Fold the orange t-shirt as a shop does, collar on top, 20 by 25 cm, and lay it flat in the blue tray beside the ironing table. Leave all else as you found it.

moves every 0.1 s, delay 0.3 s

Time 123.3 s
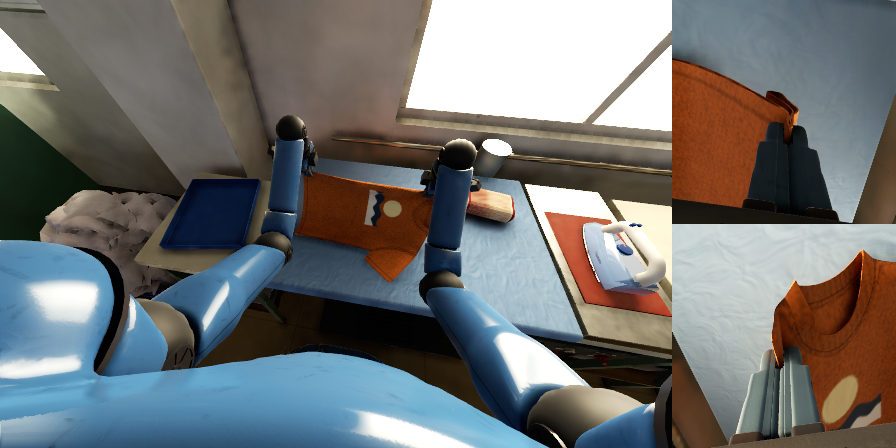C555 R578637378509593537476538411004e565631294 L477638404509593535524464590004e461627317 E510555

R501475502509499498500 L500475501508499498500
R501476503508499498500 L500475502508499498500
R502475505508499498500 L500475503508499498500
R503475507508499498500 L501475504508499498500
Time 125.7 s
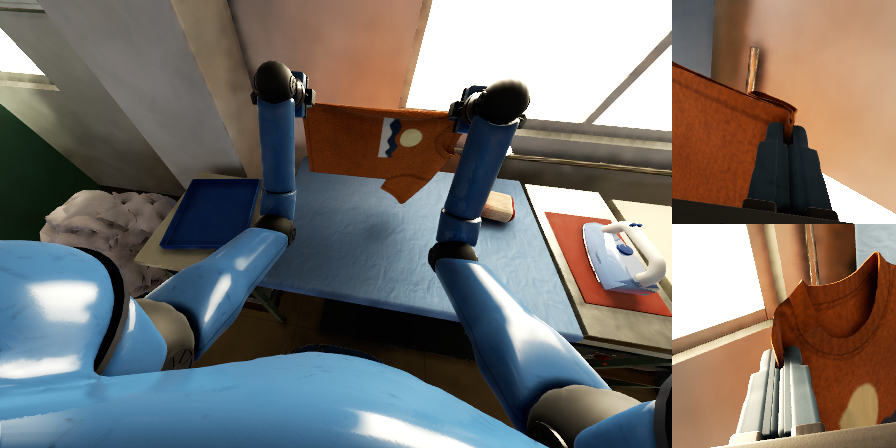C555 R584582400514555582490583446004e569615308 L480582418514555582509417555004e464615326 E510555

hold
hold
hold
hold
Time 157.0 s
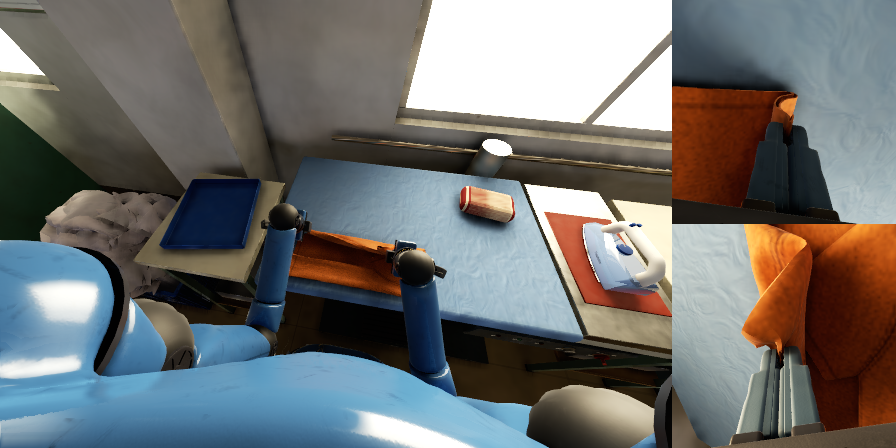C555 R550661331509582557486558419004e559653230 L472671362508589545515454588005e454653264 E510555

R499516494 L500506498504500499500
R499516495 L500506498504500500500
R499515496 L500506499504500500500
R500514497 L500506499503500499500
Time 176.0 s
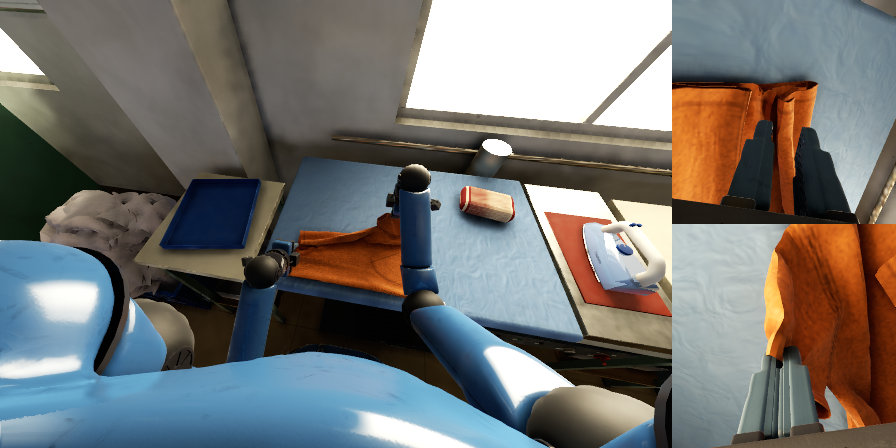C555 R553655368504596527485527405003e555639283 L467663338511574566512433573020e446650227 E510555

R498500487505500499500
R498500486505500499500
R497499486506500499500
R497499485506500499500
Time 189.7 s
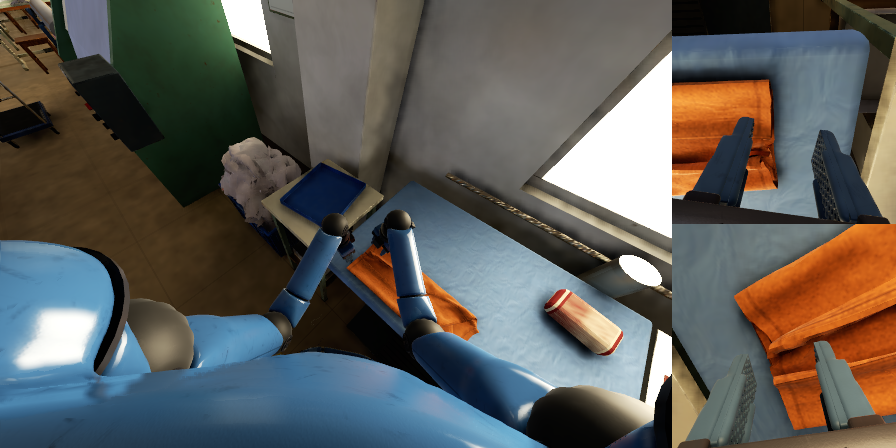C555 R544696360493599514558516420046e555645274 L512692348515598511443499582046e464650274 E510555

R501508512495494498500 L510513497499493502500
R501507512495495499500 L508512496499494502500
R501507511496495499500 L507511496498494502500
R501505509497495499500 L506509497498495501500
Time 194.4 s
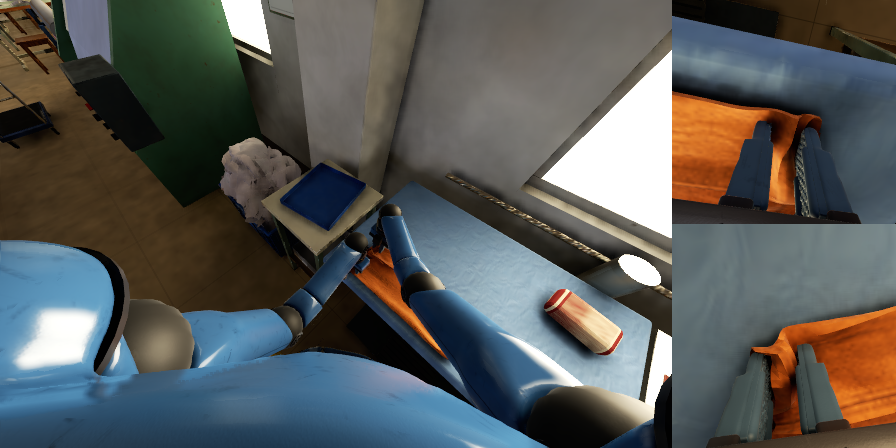C555 R547714367497600496572500431022e554632293 L521714344506600507428500569021e469648277 E510555

hold
hold
R499502500500500500490 L499502501500500500490
L499502501500500500490
L499502501500500500490
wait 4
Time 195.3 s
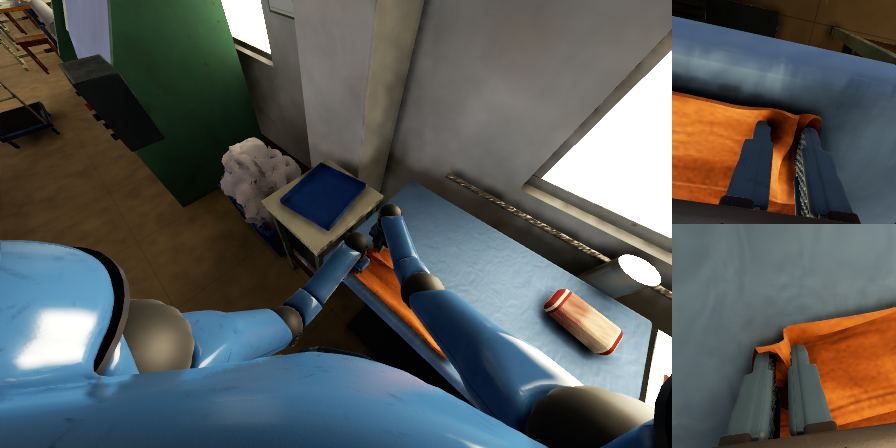C555 R547714367497600496572500431013e554632293 L521714344506600507428500569012e469649277 E510555

hold
hold
R499502500500500500494 L500502500500500500494
R499502500500500500494 L500502500500500500494
R500502500500500501494 L499502501500500501494
R500502500
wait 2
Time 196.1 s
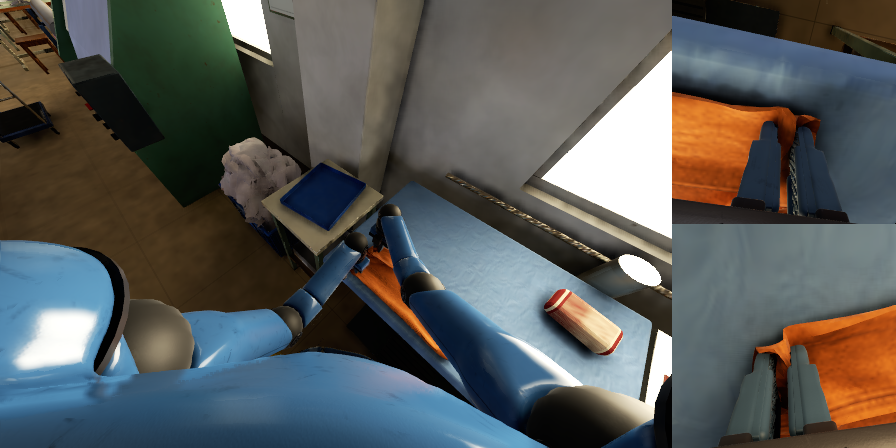C555 R547714367497600497572500431006e554633293 L522714344506600507428500569006e470648277 E510555

hold
L499502500500500500490
hold
hold
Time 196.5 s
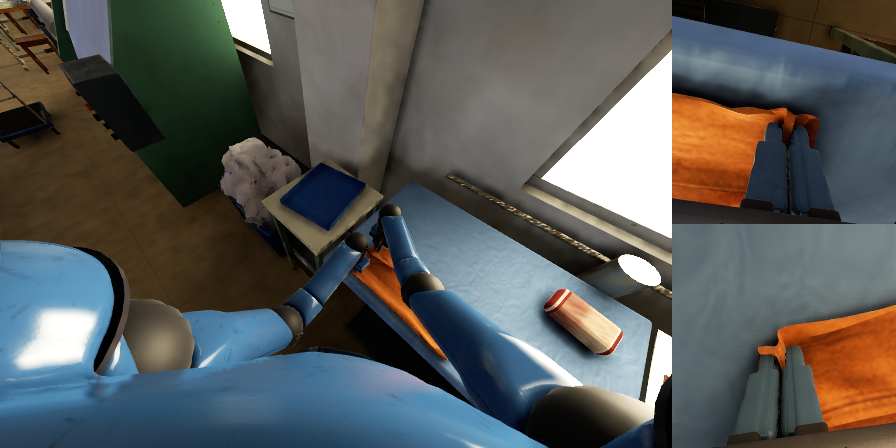C555 R547714367496600497572500431006e554633293 L521714344506600507428500569006e470648277 E510555

hold
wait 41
R499497501 L499497501
R498493502 L498493502500500500500
R497489503499500500500 L497489503
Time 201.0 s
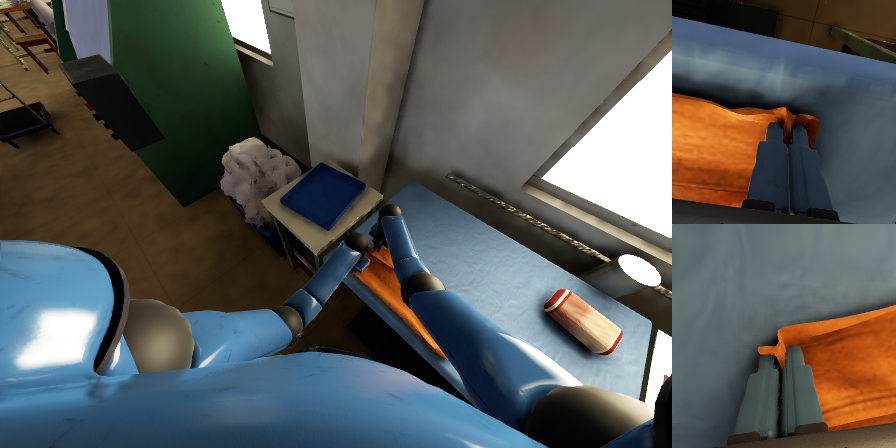C555 R547714367496600497572500431006e554633293 L521714344506600507428500569005e469649277 E510555

R497486503 L496487503501500499500
R496484503 L496485503
R496484503500500501500 L496484503
R495484504499500501500 L496484505500500499500
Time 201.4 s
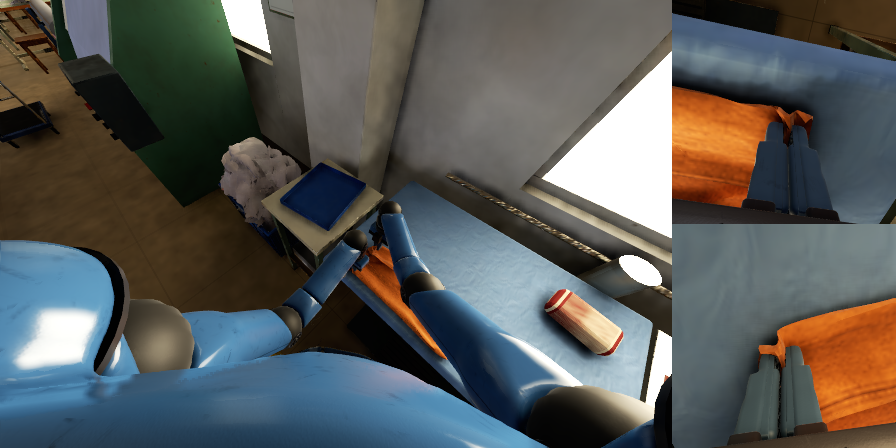C555 R546710368496600496572500431005e553632293 L520710344507599507428500569004e468649276 E510555

R495484505498500500500 L495484506500500498500
R493484507498500499500 L493483507500500498500
R492483508498500499500 L492483507500500498500
R491483508498500499500 L491483508500500498500
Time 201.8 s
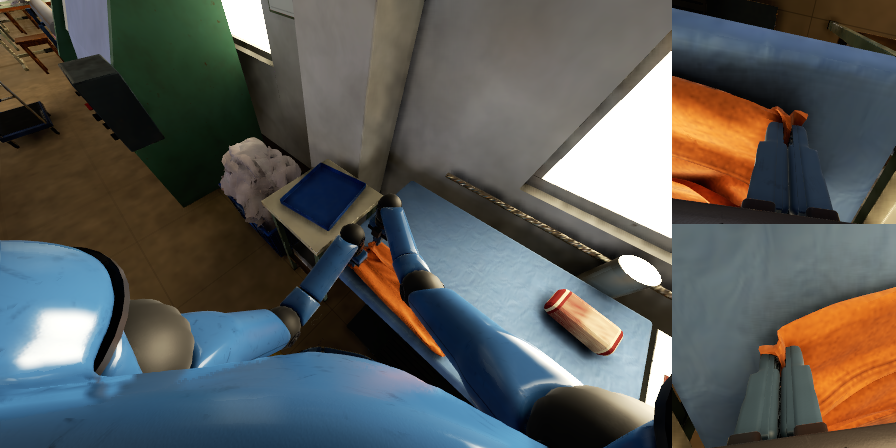C555 R544703370496600494572499431005e553631295 L518702346509599508428501569004e468649277 E510555

R491482509498500499500 L490483509499500498500
R491482508 L491483509499500498500
R491482508498500500500 L491482509500499498500
R491481508498500499500 L492481508500499498500
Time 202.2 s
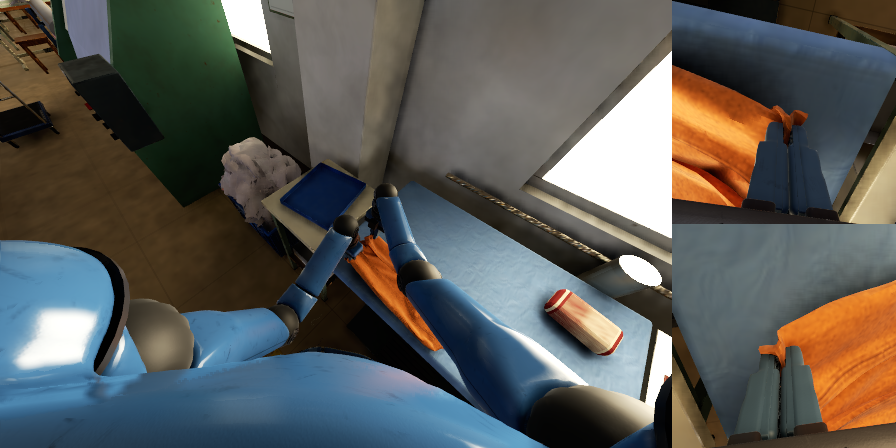C555 R540695373497600491572496431005e551626300 L514695350512599507428504569004e467649278 E510555

R492480508498500499500 L492481507500500498500
R493481507 L493481506
R493481506500500501500 L493481506
R493481505 L494481506501500500500
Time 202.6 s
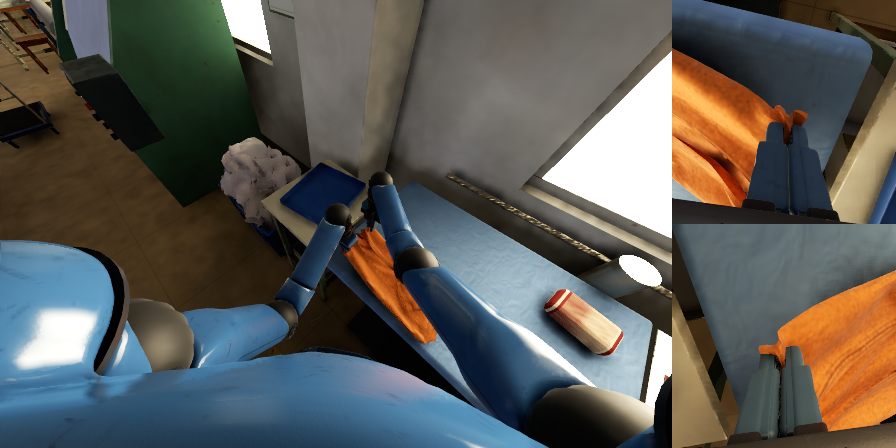C555 R536687377498599489572493431005e548619305 L511687353515599507428506569004e466648280 E510555

R494481505500500501500 L495481506
R495481505500500502500 L495481505501500500500
R495482505 L495482504501500500500
R496483504 L495483504501500500500
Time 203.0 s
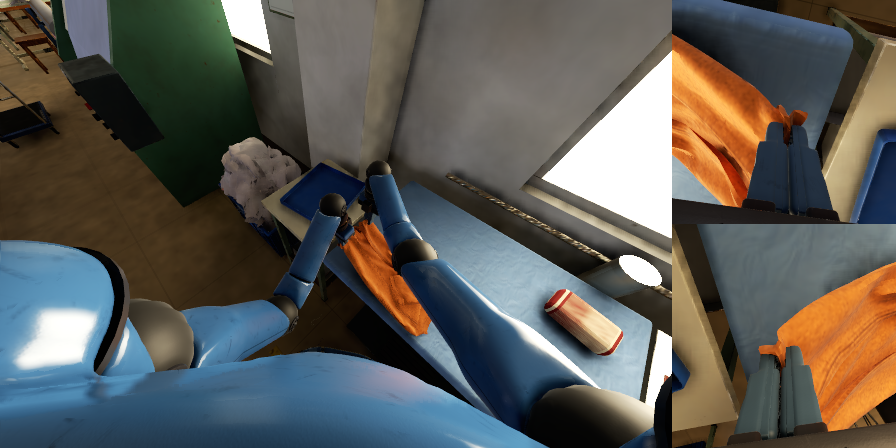C555 R533678380497599489572494431005e547616307 L508678356516598508428506569004e466647283 E510555

R496484503500500501500 L496484504501500500500
R496485503 L496485503501500500500
R497486503 L497486503
R498487502500500501500 L498488502501500500500
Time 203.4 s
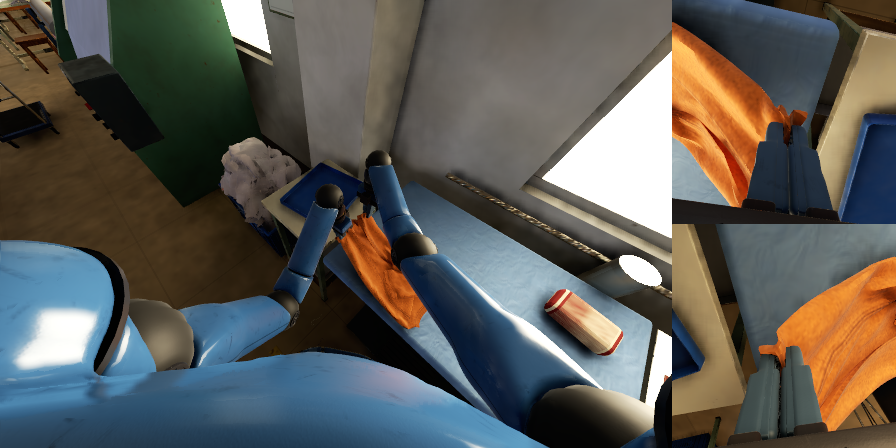C555 R532671381495599488572496431005e546613309 L506671358516598510428505569004e467646286 E510555

R498489502 L498490502
R499494501 L499494501
L500497500
hold
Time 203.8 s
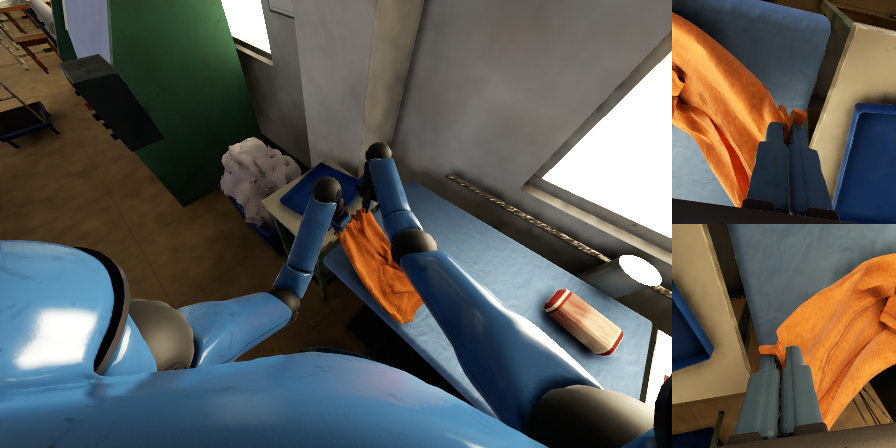C555 R530665383494599489573497431005e546612310 L505666359516598511428504569004e467645288 E510555

hold
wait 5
R502504498 L502505498501500500500
R504509496500501501500 L503510496
R505513495501501501500 L505513494501500501500
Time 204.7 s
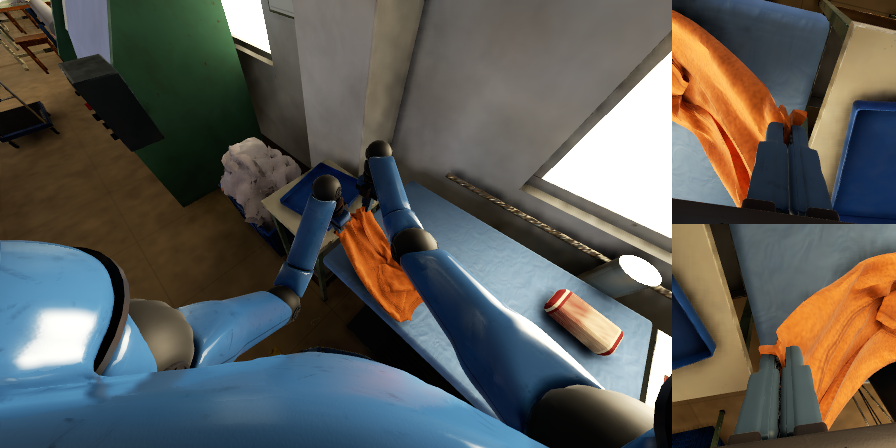C555 R530665383494599489573496431005e546611311 L505665359516598511428504569004e467645288 E510555

R505514495501501501500 L506514494502500501500
R506516494 L506515494502501500500
R506515494501501502500 L506515494502501500500
R504514495 L505514494
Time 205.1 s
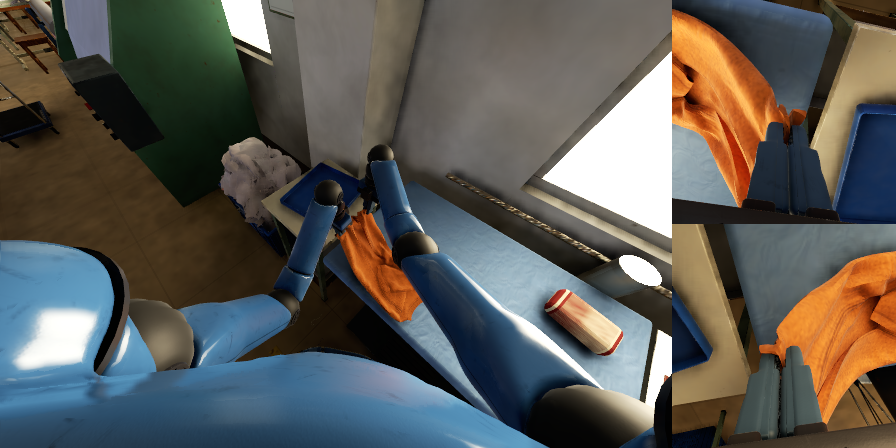C555 R532670381493599489572498430005e547615308 L506670358515598513428502569004e467646284 E510555

R504511496 L504511496501500500500
L502506497
R501501499
hold
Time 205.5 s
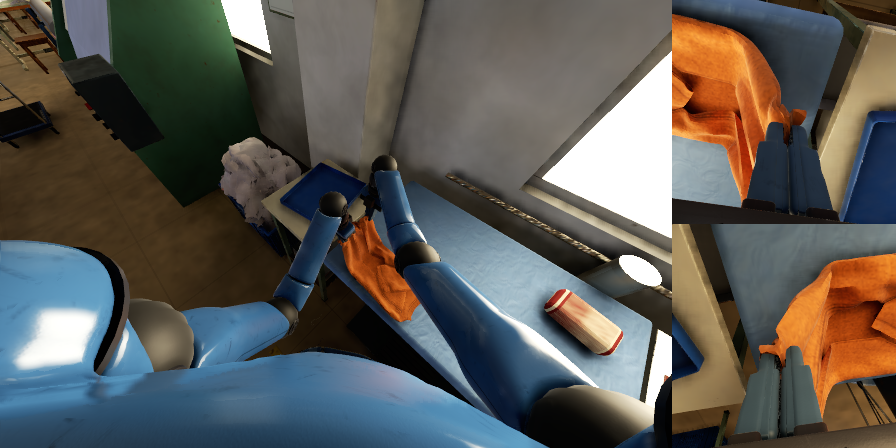C555 R534676379491599490571500430005e549619305 L509676355515598515429500570004e466648280 E510555

hold
hold
L500500500
B496495500
B489486500
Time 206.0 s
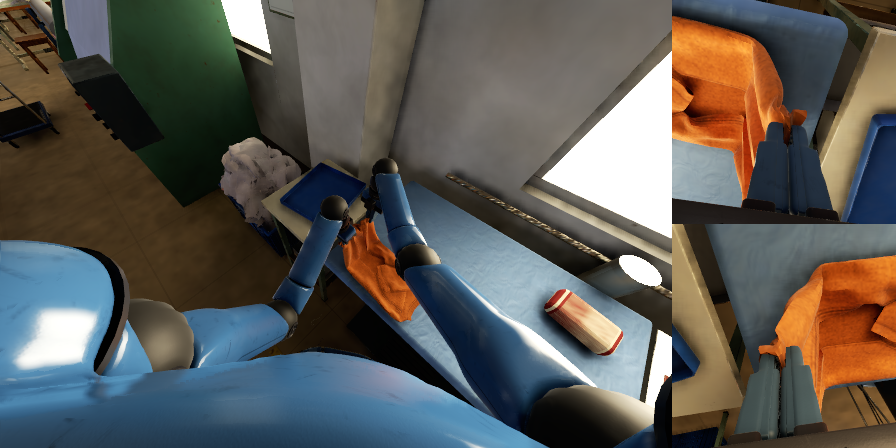C555 R535677379491599490571500430005e549620305 L509677355515598515429500570004e466648280 E510555

B482476501
B477469501
B475466500
L503498497501500501500 B477468500
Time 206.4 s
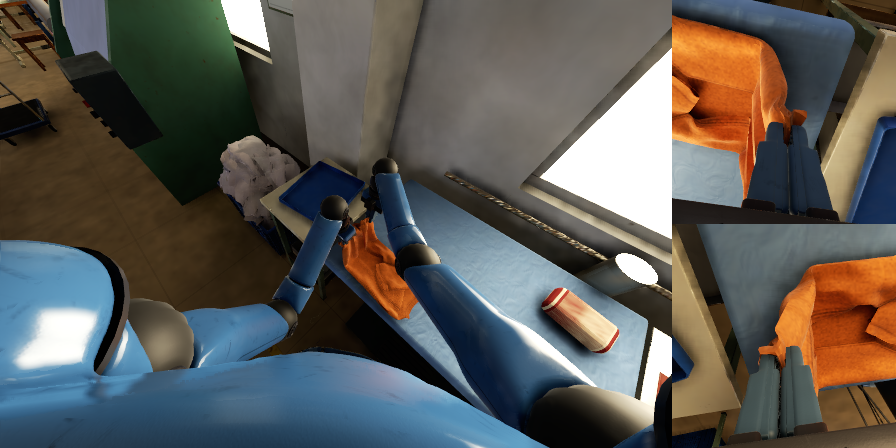C555 R536677378491599490571499430005e551619303 L510678354515598515429501570004e468648278 E510555

R500500500 B482475500
B489485501
R495502505499500500500
R495502504
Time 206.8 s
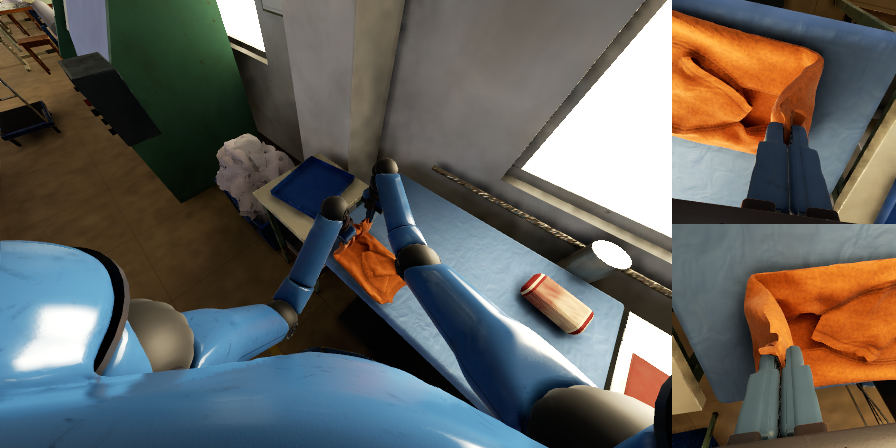C555 R534676380490599491571500430005e547620307 L508677356514598516429498570004e464648282 E510555

hold
hold
hold
hold
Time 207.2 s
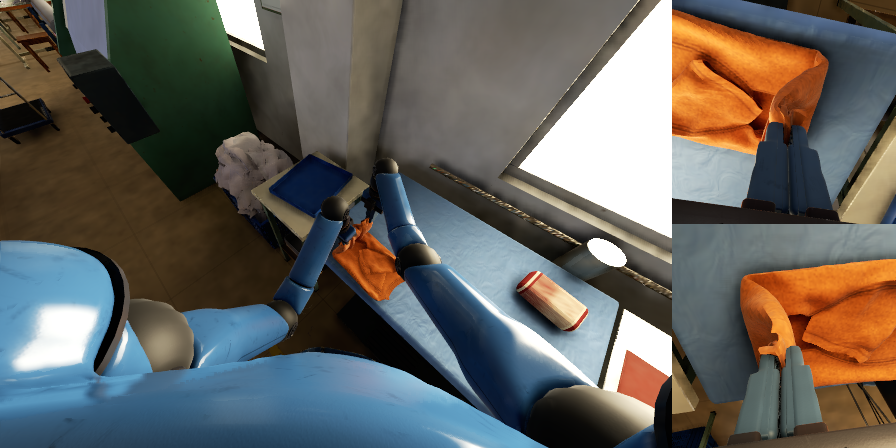C555 R535677378491599490571500430005e550619304 L510677354514598515429500570004e467648279 E510555

hold
hold
hold
hold
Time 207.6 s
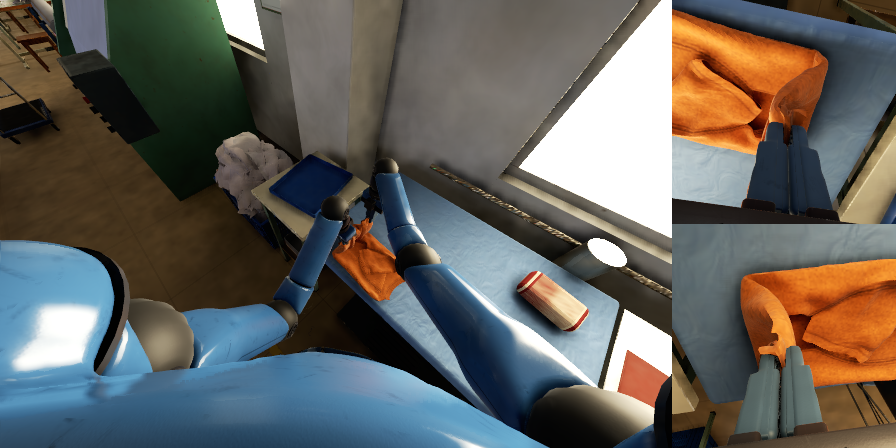C555 R534677379490599490571500430005e549619306 L509677355514598516429499570004e465648281 E510555

hold
hold
R504499496 L504499495501500500500
R507500493501500501500 L507500492502500501500
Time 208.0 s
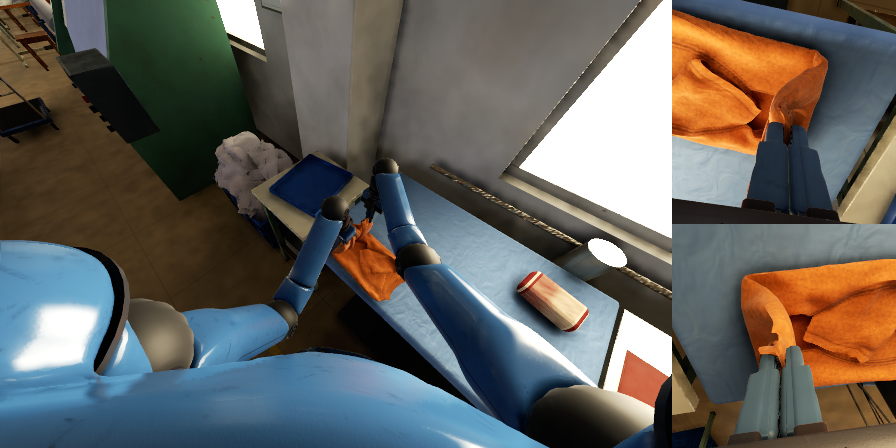C555 R535677378490599490571500430005e550619305 L509677355514598515429499570004e466648280 E510555

R508501491501501502500 L508501491502501501500
R508501490501501502500 L509501490502501501500
R510502490501500502500 L510501489502501501500
R511503489501500503500 L511502488502501501500
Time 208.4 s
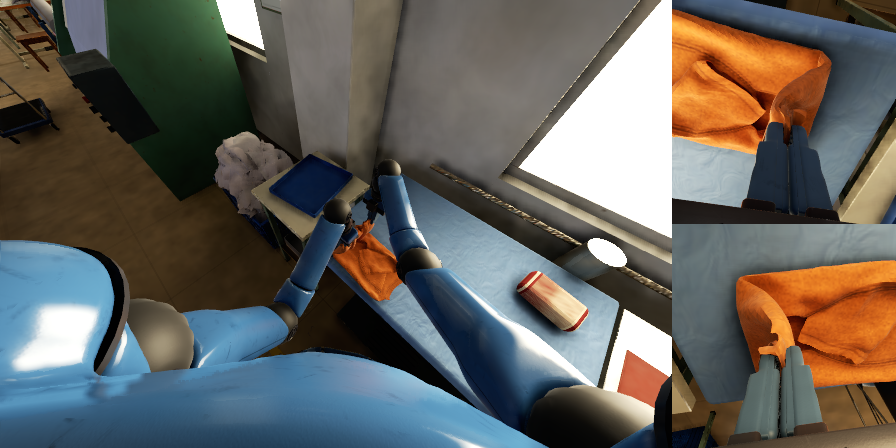C555 R537677376489599491571501429005e551623302 L512677352513598518429497570004e466649278 E510555

R511504488501501503500 L512503488502501501500
R511505488501501502500 L512505488503501501500
R510505488501501502500 L511506487503501501500
R510506488501501503500 L511506487503501501500
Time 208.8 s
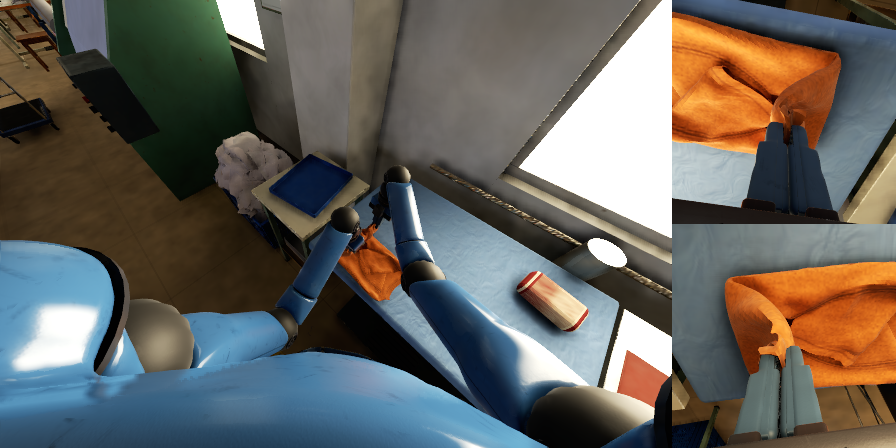C555 R542679371485599493570505429005e554629296 L516678347512597520430494571004e467650274 E510555

R511507488501501503500 L511506488503501501500
R511508488502501503500 L512507487503501502500
R511508488502500503500 L512508488503501502500
R510508489501500503500 L511508488503501502500
